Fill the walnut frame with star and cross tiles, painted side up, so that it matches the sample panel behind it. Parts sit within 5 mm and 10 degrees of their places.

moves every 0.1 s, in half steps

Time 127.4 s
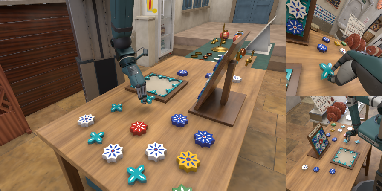C530 R502584396516599502527498404005t515532624i516560625m507544569e492448402

R539476575497462512500
R544490584497458512500
R546500590494454512500
R544504589493452510500
R541512584493454510500
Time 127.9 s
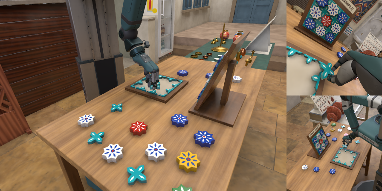C530 R512581418504600501562498422005t515532624i516560625m507544569e510447413

R537520572493458507500
R528522556496468505500
R520516538497480502500
R510508520498490501500
hold
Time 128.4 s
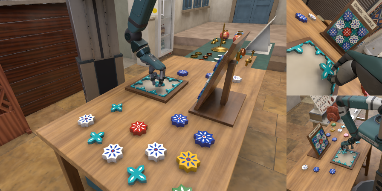C530 R518586430500600496580498440005t515532624i516560625m507544569e520452424

hold
R501500502
hold
hold
hold
R500510500502502499500
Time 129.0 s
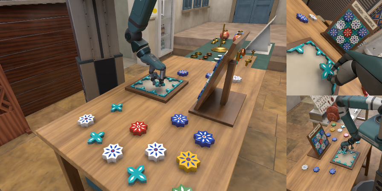C530 R518586430500600497580498440005t515532624i516560625m507544569e520452424

R500520500503504498500
R500522500
R500520500502502499500
R500516500
R500512500
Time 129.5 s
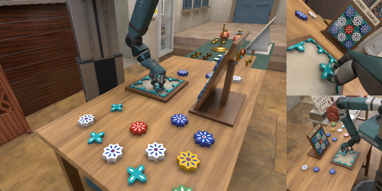C530 R518591430501600498578498438005t515532624i516560625m507544569e520457424

R499506498
hold
R500500500
hold
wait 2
Rt500502500i500498500
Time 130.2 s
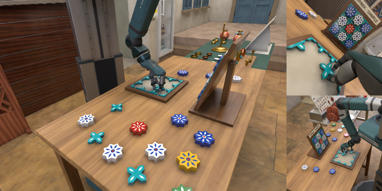C530 R518592430501600498578498438005t515532624i516560625m507544569e519458424

R500498500t500499500i500499500
R500494500t500498500i500502500
R500492500t500496500i500504500
R500484500t500495500i499507500m500500501
R499474498m500500502
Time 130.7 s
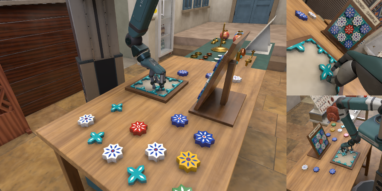C530 R518590430501600498578498438011t515528625i516564626m507544569e520456424

R489466491497500502500t500498500
R476460483494500505500m500500502
R458462469489498508500m500500502
R442470458484498512500
R430484447482500516500m500500502
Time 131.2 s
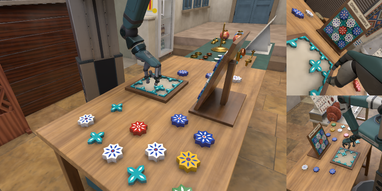C530 R510580424495599490579498439015t515526625i515568626m507544572e513448417

R421494441480500517500
R416500438478502518500
R413502437477504519500
R413502437477504519500
R416502438477506519500
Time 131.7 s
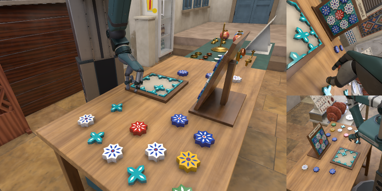C530 R490580409481595473578498438015t515526625i515568626m507544574e492451402

R422502443480506517500
R432502450483506514500
R449506463485506511500
R464512474490504507500
R481508487
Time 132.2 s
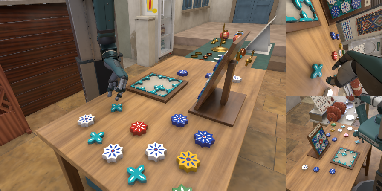C530 R473581396468586461575498434015t515526625i515568626m507544574e475455396

hold
hold
R498500501500500500500
hold
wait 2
R500516500
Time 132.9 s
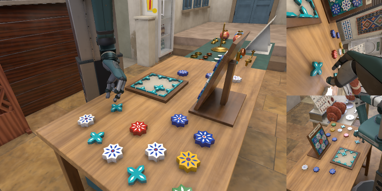C530 R471581395466585460575498434015t515526625i515568626m507544574e474455395

R500532500
R500540500
R500540500
R500536500
R501530502
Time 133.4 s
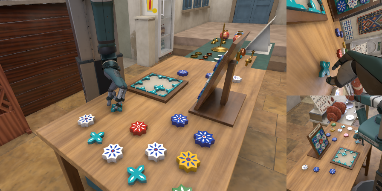C530 R471590395466585460575498434015t515526625i515568626m507544574e474464397

R501520502
R500510500
R500504500
hold
hold
R500500500
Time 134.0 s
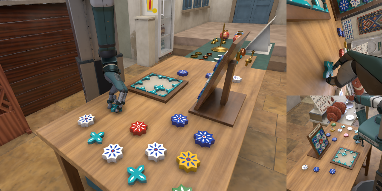C530 R471594395466585460575498434015t515526625i515568626m507544574e474467397

Rt501506500i501493500
hold
Rt500506500i500493500
Rt500506500i500493500
Rt500505500i501493500
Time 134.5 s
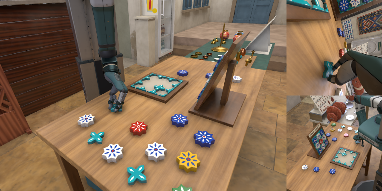C530 R471594395466585460575498434006t515531625i515561626m507544574e474467397

Rt501504498i501495498
Rt501504498i501495497m500500498
R500500500503504498500m500500497
R499500498505508494500
R498498497512516489500i500496499m500500497
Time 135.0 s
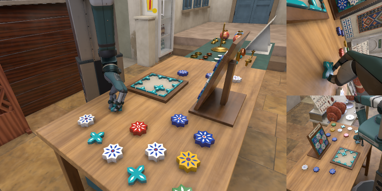C530 R471594395468587464572498431005t515532624i516560625m507544571e474466397

R499498496516522484500
R498498494518528480500
R498498494518534477500
R496498495517538473500
R496498495516542471500
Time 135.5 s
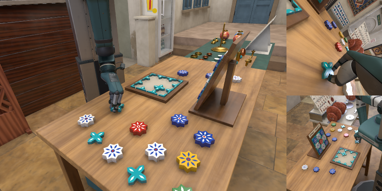C530 R471594395480597487548498412005t515532624i515560625m507544569e471460395

R496498495513544471500
R495498496511544470500
R493500497508546470500
R493500497507546468500
R493500500505542472500
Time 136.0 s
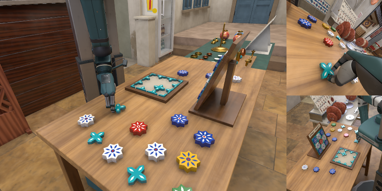C530 R471594394503600498511498401006t515532624i515560625m507544569e467458394

R494502502501536474500
R496502501499526481500
R497498500499516488500
R497486500498508494500
R501472502499502498500
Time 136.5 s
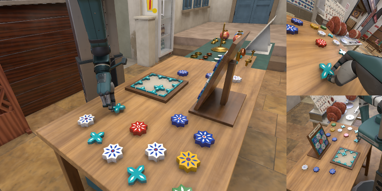C530 R470593394518598496489498401006t515532624i515560625m507544569e464460394

R507462510501496502500
R516458518500490503500
R527458535501482504500
R538462546500476507500
R547476558499468508500
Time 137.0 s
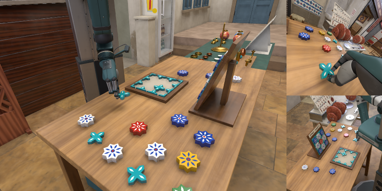C530 R475582401515599498501498400006t515532624i515560625m507544569e471451394

R555492566499462508500
R558500569499460508500
R558500569499458508500
R556500571499456508500
R557502572497452510500
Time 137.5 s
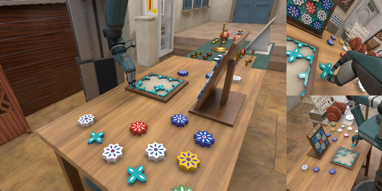C530 R489581419506600501538498408006t515532624i515560625m507544569e492454402

R557500572496450508500
R558502569495450506500
R551512564496454505500
R545522556496460505500
R534520544497470502500
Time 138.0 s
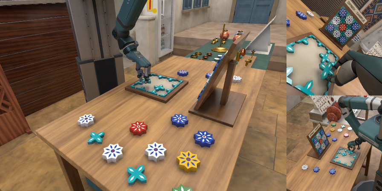C530 R503584437499600497576498434006t515532624i515560625m507544569e514459419

R522514531498480501500
R512508516500490500500
R506504505500496500500
hold
hold
hold
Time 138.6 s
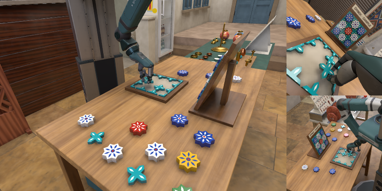C530 R505586440499600496580498440006t515532624i515560625m507544569e519461424

hold
hold
R499508498
R499518498502502499500
R499524498
R499522498
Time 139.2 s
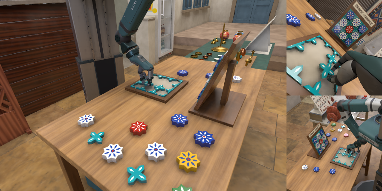C530 R505589440500600497579498439006t515532624i515560625m507544569e518463424

R499516498500500500500
R500512500
hold
R500502500
hold
hold
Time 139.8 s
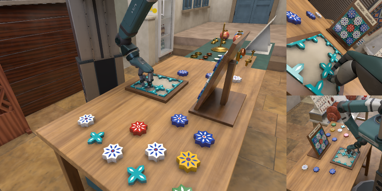C530 R505592440499600497579498439006t515532624i515560625m507544569e518466424

hold
R500498500t500502500i500498500
Rt500501500i500499500
R500496500t500498500i500502500
R500492500t500496500i500504500
R500482500t500489500i500512500m500500501
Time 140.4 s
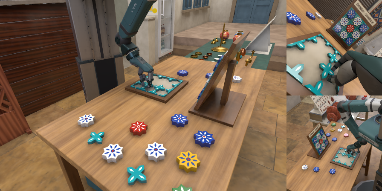C530 R505591440500600497579498439007t515530625i515561626m507544569e518465424

R499474498500502500500t500488500i500513500m500500502
R493466487500506500500t500492500
R485462472500514500500i500504500m499500502
R474462450502524499500m499500503
R464468433502534499500
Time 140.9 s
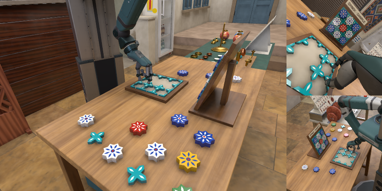C530 R503583436499600497574498433025t515519625i515574626m506544572e513456417

R455482417502540499500m500500502
R449494406502542499500
R447498400500540500500
R446498401499538498500
R445500399499534498500
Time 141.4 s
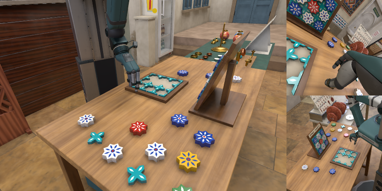C530 R490580410501600498543498410025t515519625i516575626m506544574e490448401

R444500402500532500500
R446498401500530500500
R446498401500528500500
R444500402500524500500
R444500402499522498500
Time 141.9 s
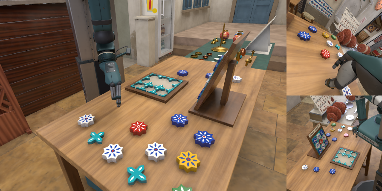C530 R477580384502600499518499402025t515519625i516575626m506544574e470441394

R445498404499522498500
R447498405500520497500
R450498413500516500500
R457500423500512500500
R466504443499510498500
